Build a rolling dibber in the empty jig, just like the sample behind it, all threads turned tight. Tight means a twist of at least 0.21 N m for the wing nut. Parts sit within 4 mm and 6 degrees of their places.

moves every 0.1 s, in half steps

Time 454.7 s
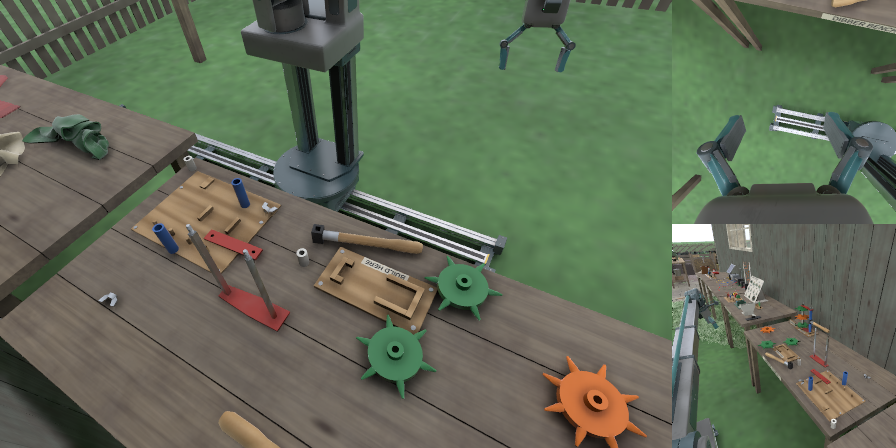C550 R597600432493594467404503529096e583552468

hold
B500504500
B500514500
B500527500
B500541500
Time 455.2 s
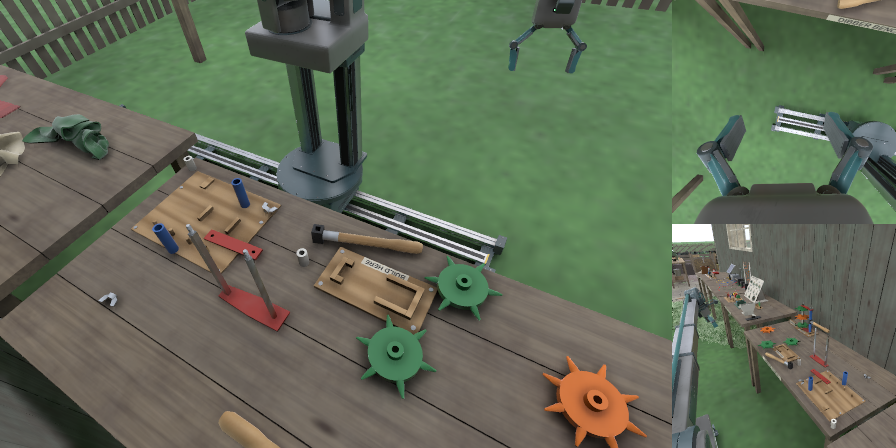C550 R603600428493594466404503529096e588552465

B499552500
B499560501
B500565501
B500566501
B500563500
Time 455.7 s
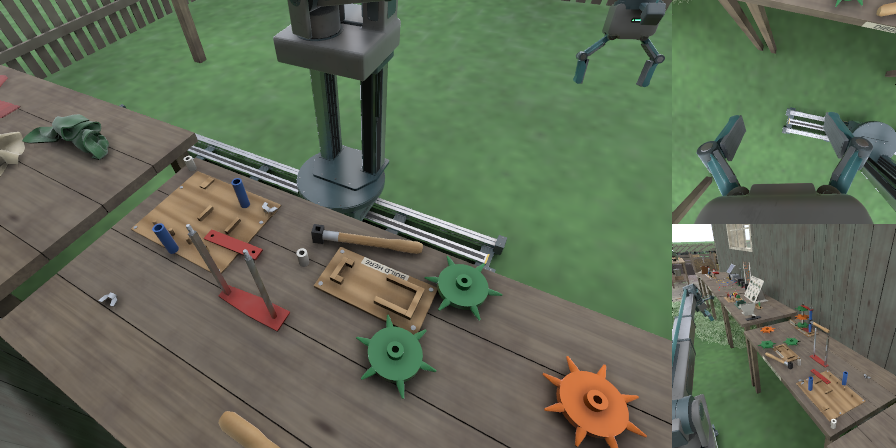C550 R631600412493594467404503529096e614552450

B500557500
B500549500
B500538500
B500525500
B499511500
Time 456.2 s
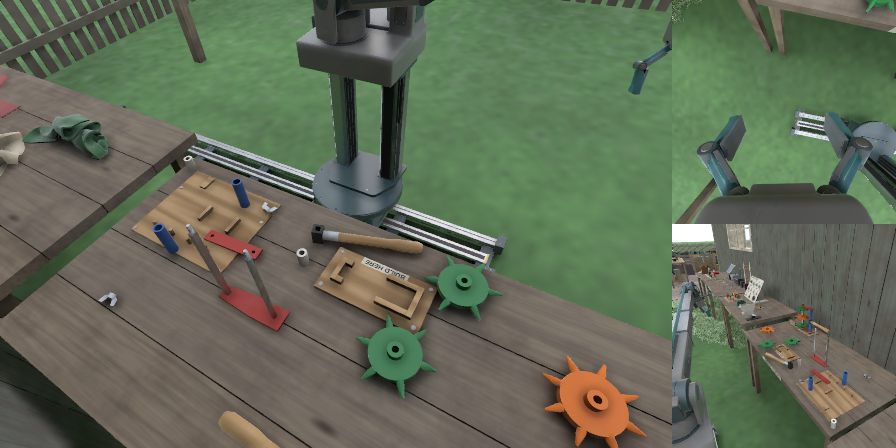C550 R649600401492594467404503529096e635552437

hold
hold
hold
hold
hold
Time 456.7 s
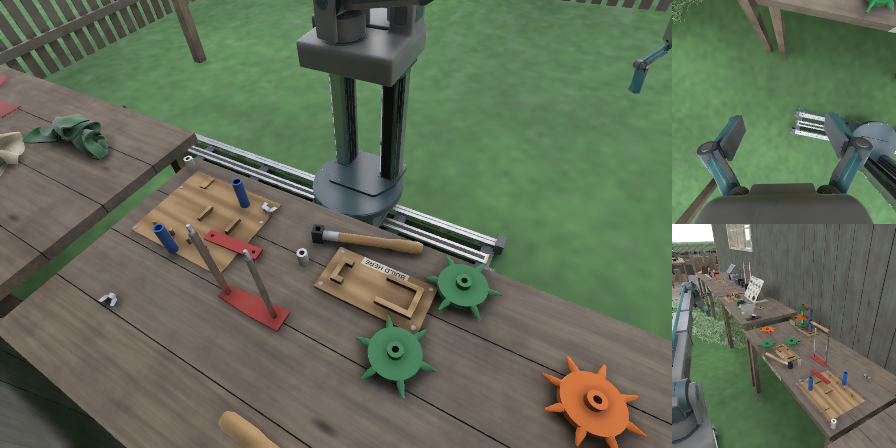C550 R649600402493594467404503529096e635552438

hold
hold
R475502495502512500460
R444504491506524497460
R407508484508542497460
R380510482511554494500
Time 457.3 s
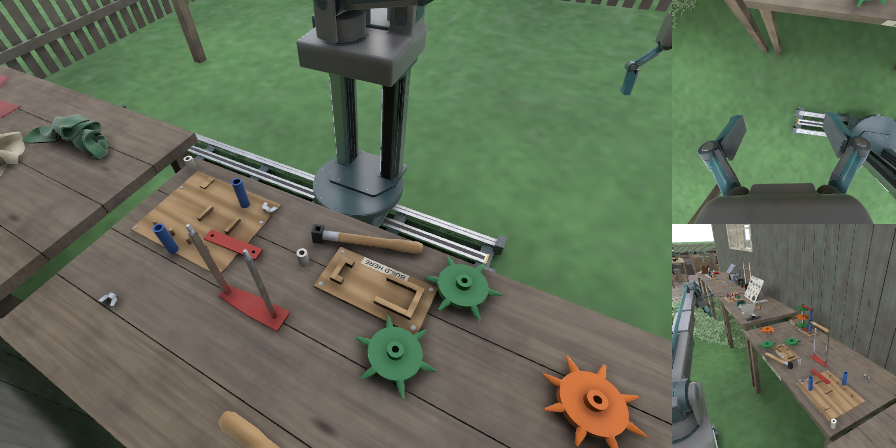C550 R643601401490595469408503538091e631553435

R362512480511564494460
R352514478513568492467
R347514476513570490500
R345514476513570488500
R347514476510570487500
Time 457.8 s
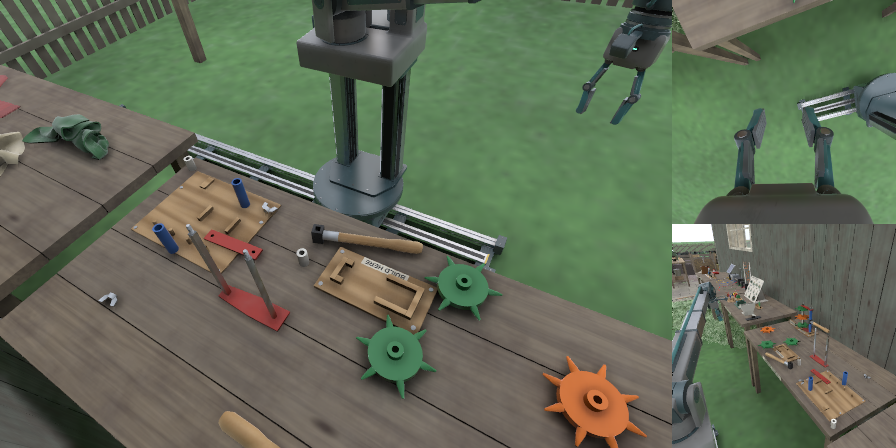C550 R615603397485597483433503574048e608554426

R347514476510570487500
R347514476508570485500
R347512476508570485500
R347512474506572483500
R347512474506572481500
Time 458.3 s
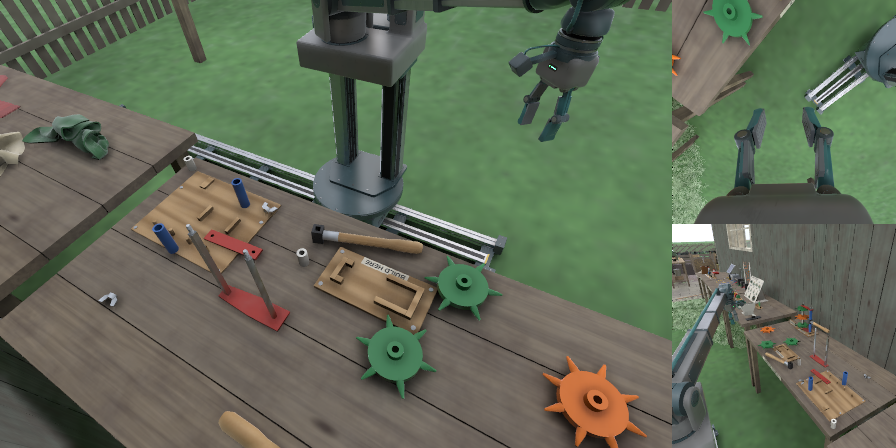C550 R589606392490599493469503595048e580555417

R349514474503572479500
R349514474501570476500
R349512474499570474500
R349512472496572472500
R349512472492572473500
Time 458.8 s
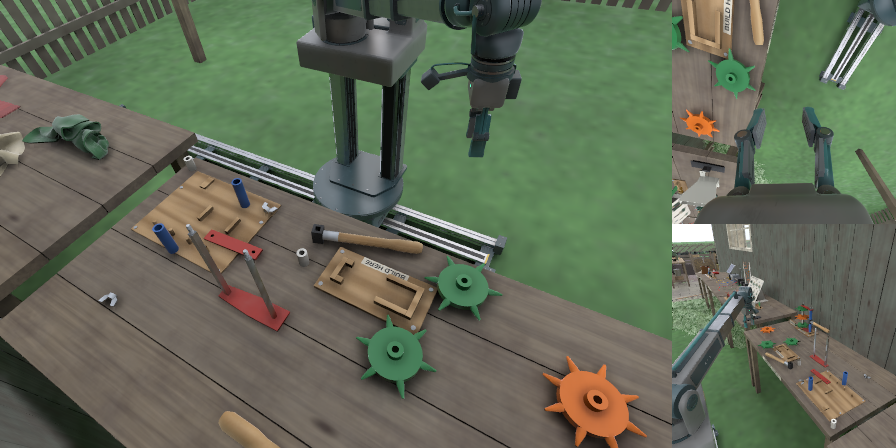C550 R557608387505600496522502598048e547557412

R351512470490572473500
R349512470489572475500
R349512470487572478500
R347512470483574480500
R347512470481574480500
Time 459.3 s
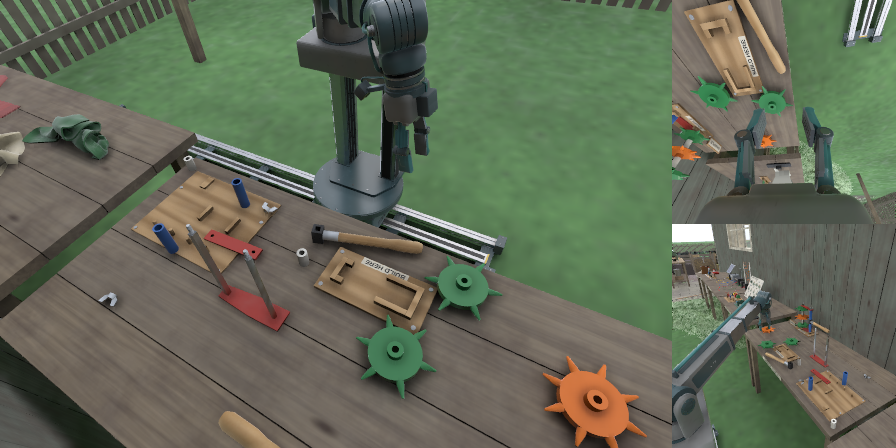C550 R528611381517597484565502576048e516561415

R347512470479574483500
R347514470480572485500
R347514470478572489500
R345514470477572491500
R345514470475572493500
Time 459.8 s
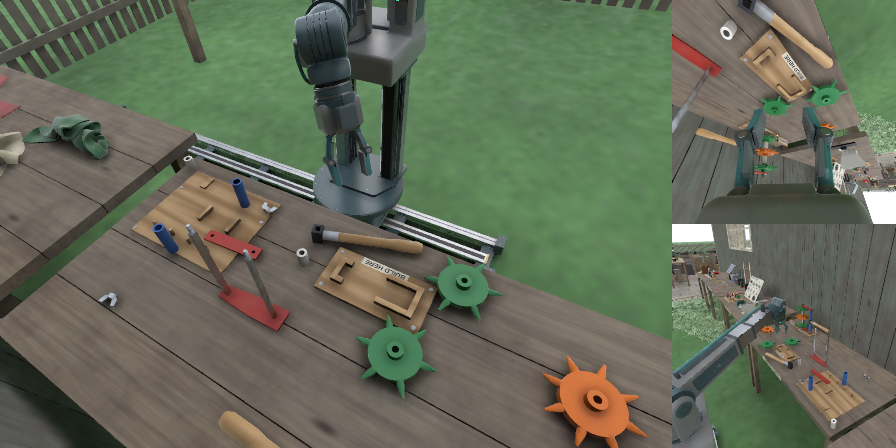C550 R499613375514592463593501537048e492566421

R343512471475570493500
R343512473473568496500
R343512473473566498500
R345514472472564502500
R345512472472564504500
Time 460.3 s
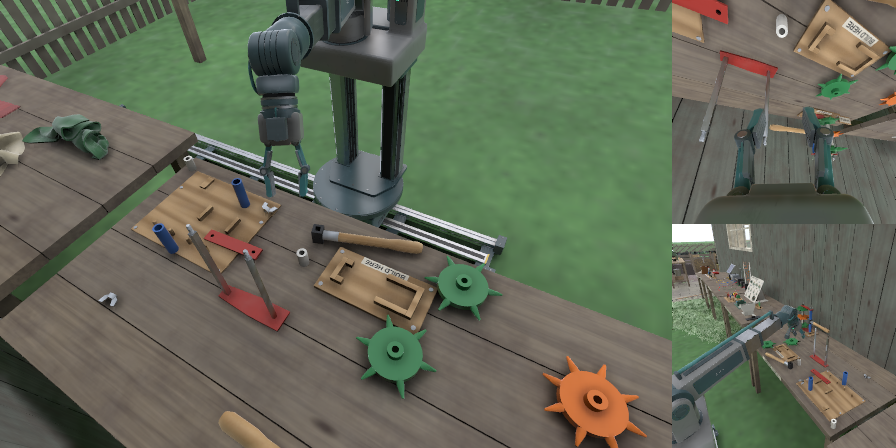C550 R469616370496584445600500492048e476572425

R347512472473562506500
R351510474475558507500
R372510477479550509500
R399508481483538508500
R436506488489524506500
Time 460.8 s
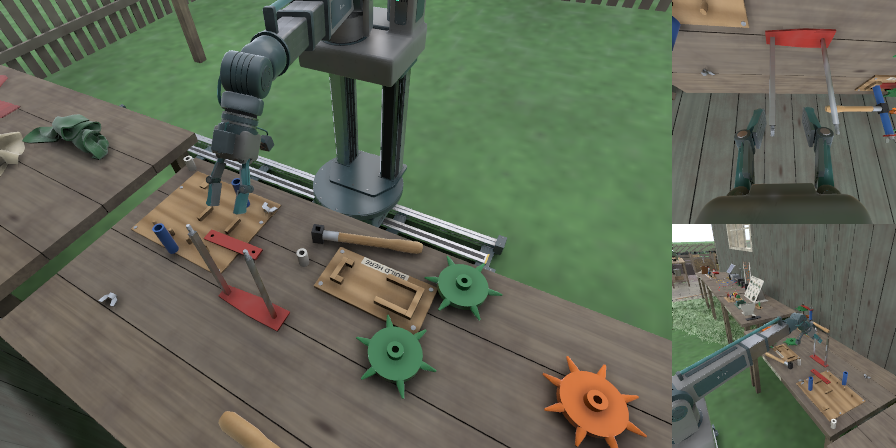C550 R442618365471574439590500457048e465579424

R467502494
R486500498498506502500
hold
hold
hold
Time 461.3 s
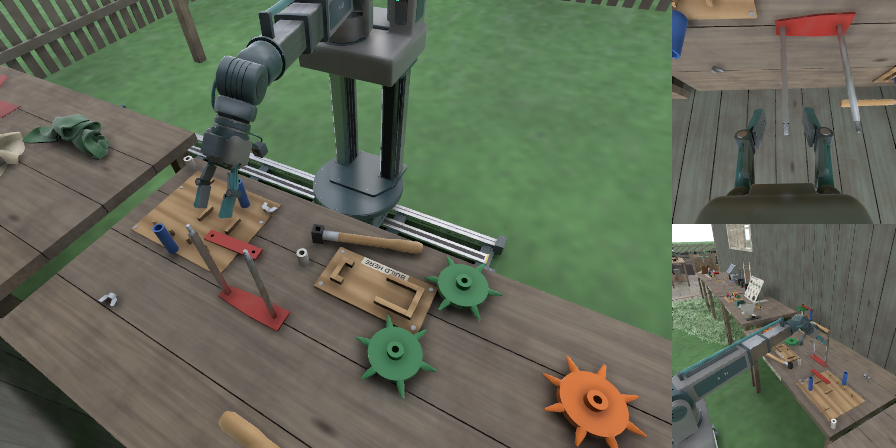C550 R437618364467572439588500452048e463580423

hold
R494516487
R486532474
R478552455
R470564443
R470570440
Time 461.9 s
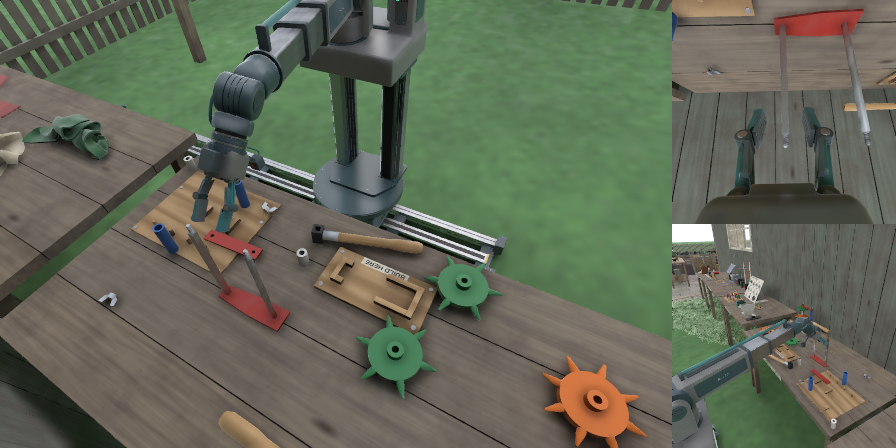C550 R435624359466572439588500452048e461585418

R470568441
R475558451
R481542462
R487526478
hold
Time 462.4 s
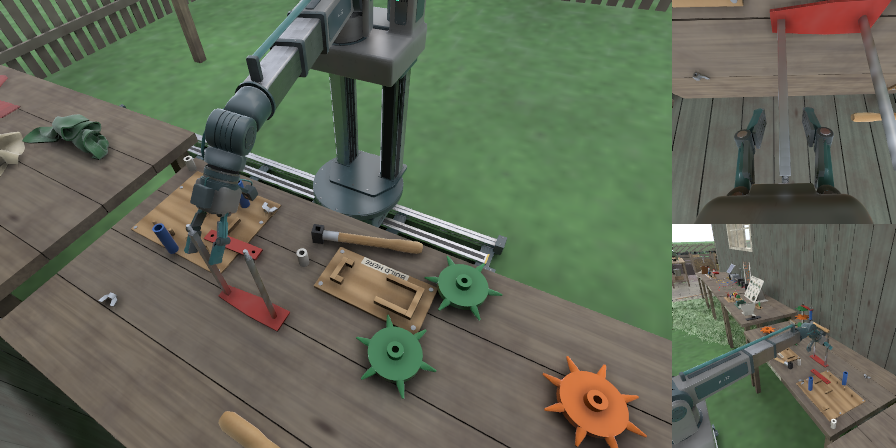C550 R430635350466572439588500452048e456594409

hold
R500502500500500500460
R500502500500500500460
R500500500500500500460
hold
hold
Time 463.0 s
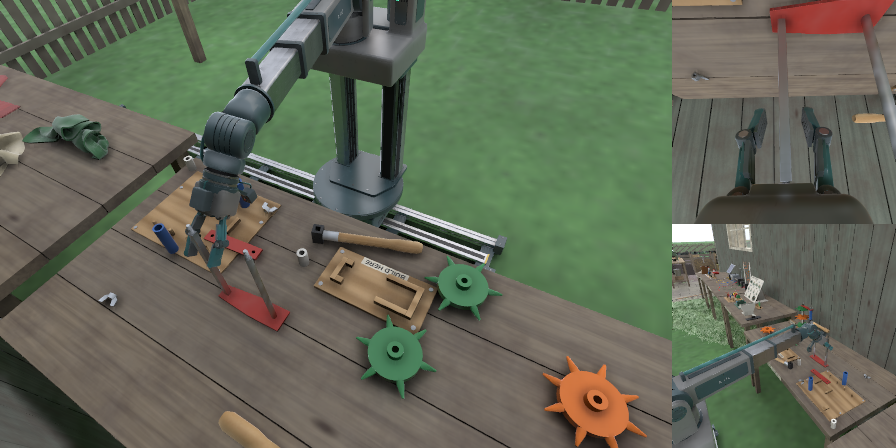C550 R430635350466572439588500452042e456595408

R500500500500500500460
R500500500500500500464
hold
hold
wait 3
R504478499
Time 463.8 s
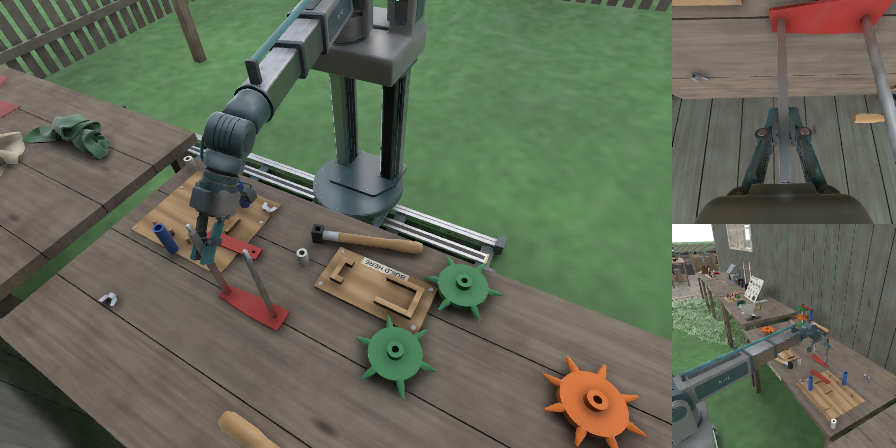C550 R430635350466572439588500452012e456595408

R510454501
R533434502
R559424504498502498500
R590430508495502495500
R612442511
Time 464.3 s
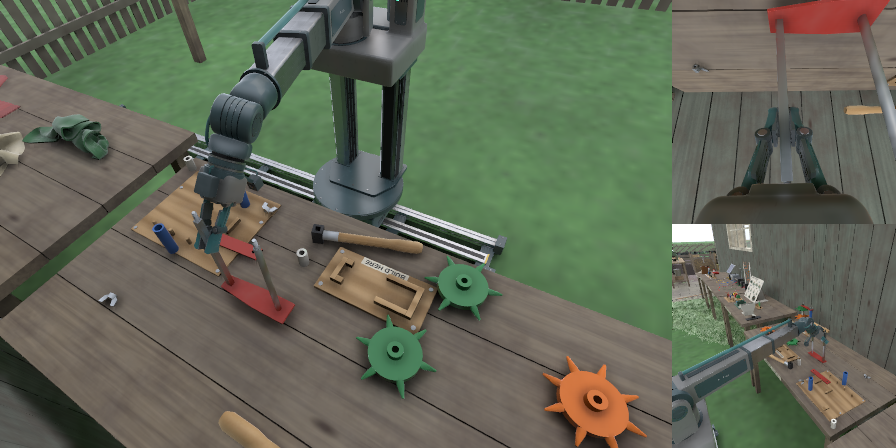C550 R436626350466572440587501451012e462586408

R629456513495502493500
R641466513495500493500
R645476513495500493500
R649484514495500493500
R651490516495502493500
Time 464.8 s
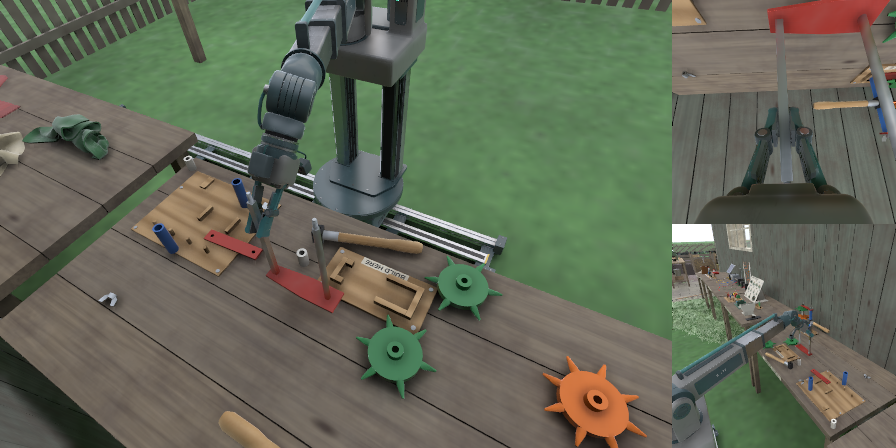C550 R460620352467572439587498451012e484581411

R651494516495502493500
R651500516495502493500
R647508514495500493500
R631522513495500493500
R607534512497500492500
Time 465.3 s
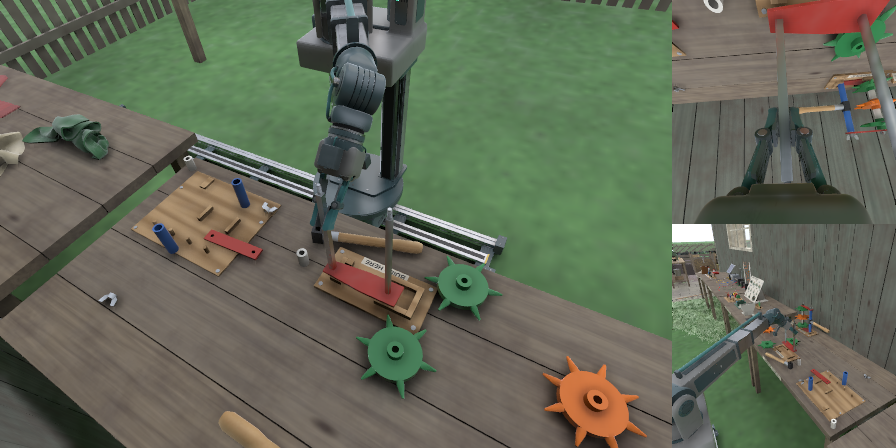C550 R491621354468571438586495450012e508583415

R572540508
R541538505
R519524504
R506512503497500496500
hold
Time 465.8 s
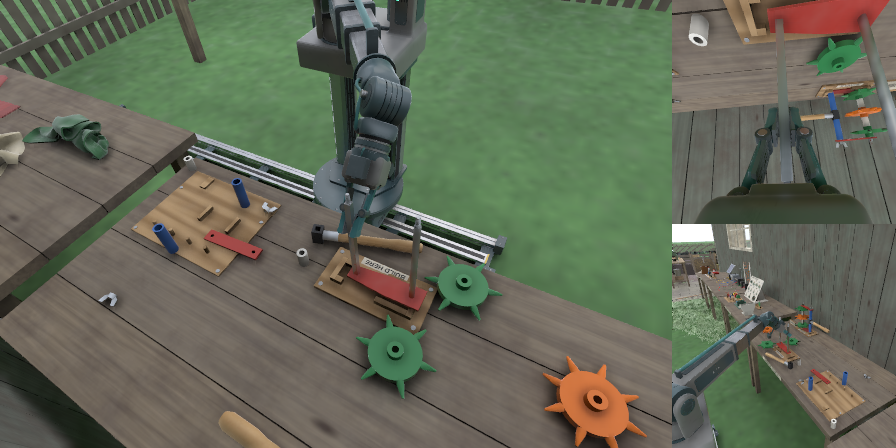C550 R500628355469572438586494450012e515588416

hold
R500496502497500496500
hold
R500496502497500494500
hold
hold
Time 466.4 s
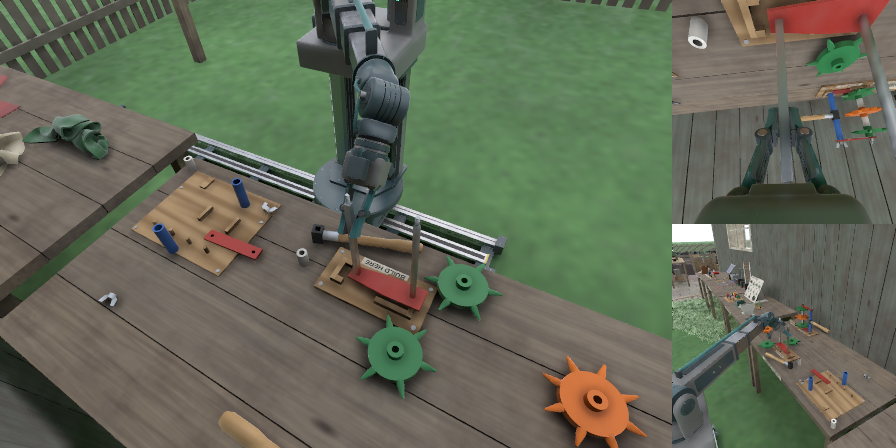C550 R500628355470572437586492450012e515589416

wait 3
R502494502
hold
hold
R497500504
R493506507
R489510510
R489512510
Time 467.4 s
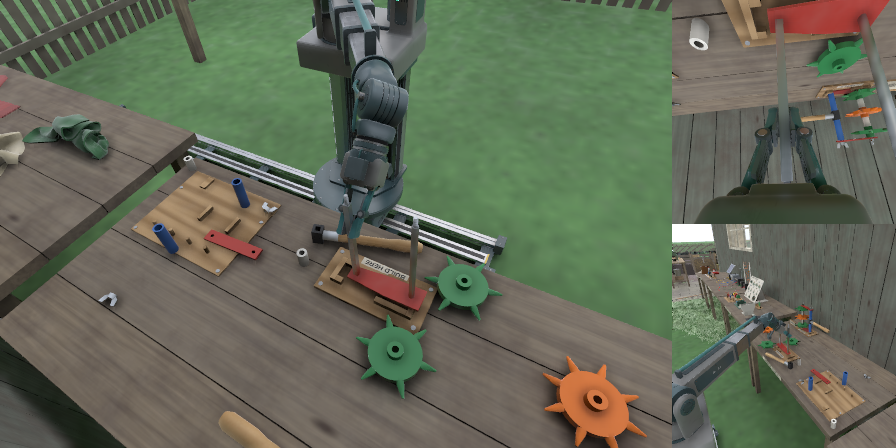C550 R499629356470572437586492450012e514589416

R489508510
R489504508
R487500510
R483498512
R482498515
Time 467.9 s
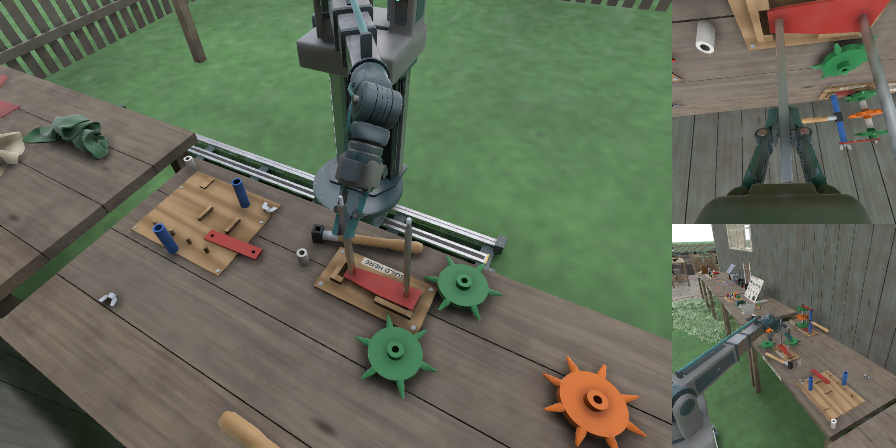C550 R497631357470572437586492450012e512591418

R482498513
R489498508498500498500
R496498503500500500500
R506500499500500502500
R512502496503500506500
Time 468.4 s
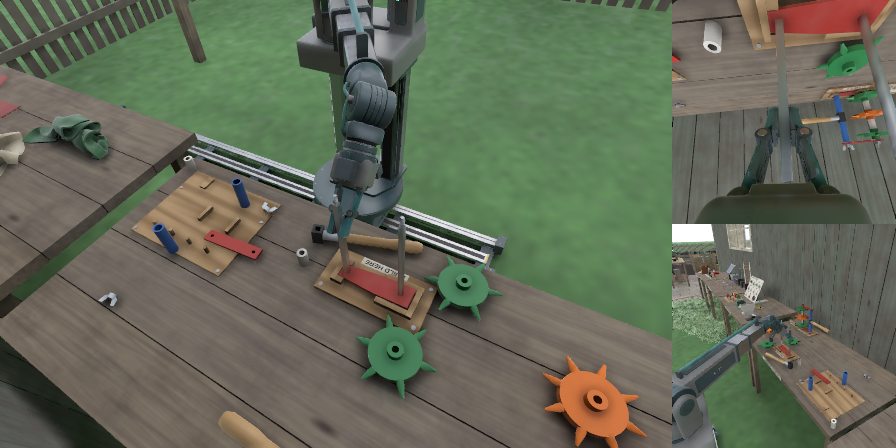C550 R495631358469572438586493450012e511591419

R514504496503500506500
R511504494
R508502497
hold
hold
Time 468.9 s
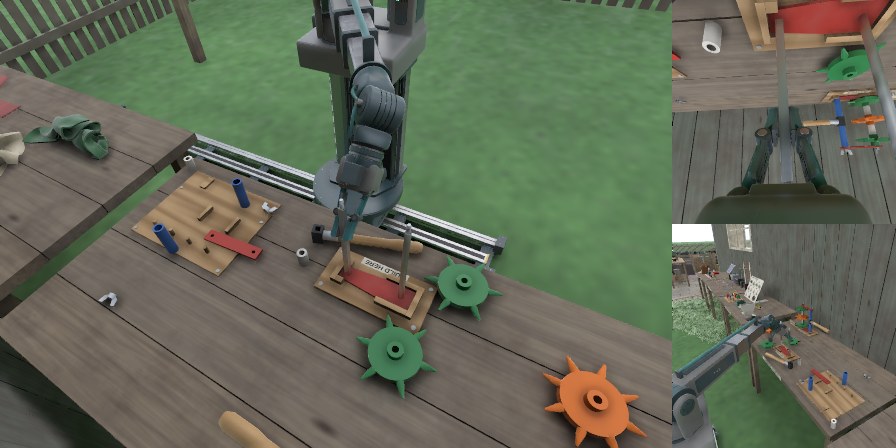C550 R496633357466572439586498449012e513592417

R502496502498500498500
hold
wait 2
R500500500500500500520
hold
hold
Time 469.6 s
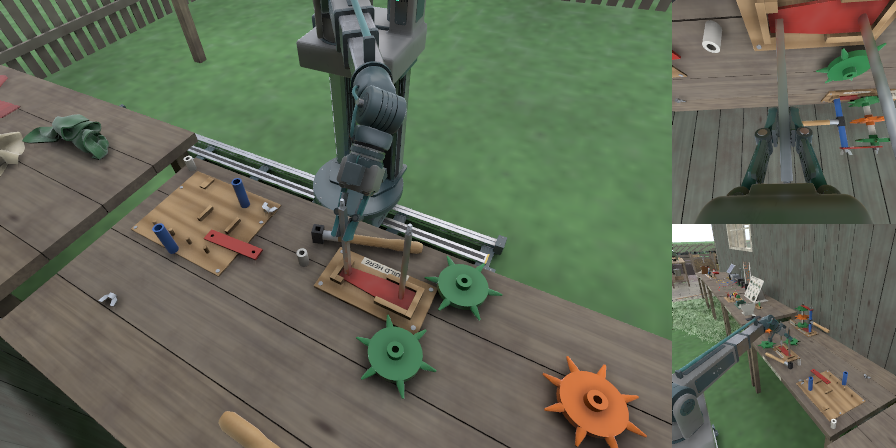C550 R497633357466572439586498449012e514592417

hold
hold
hold
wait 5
R500502500
hold
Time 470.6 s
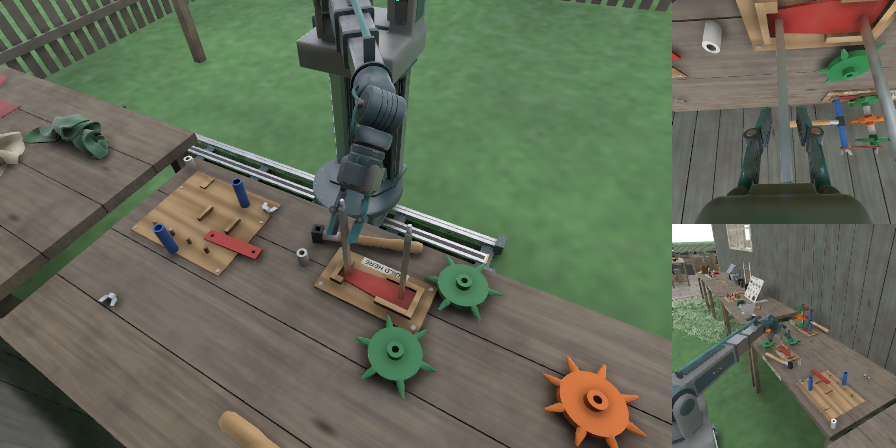C550 R497633357466572439586498449032e514592417

hold
hold
hold
R511476519
R521452539
R539424561
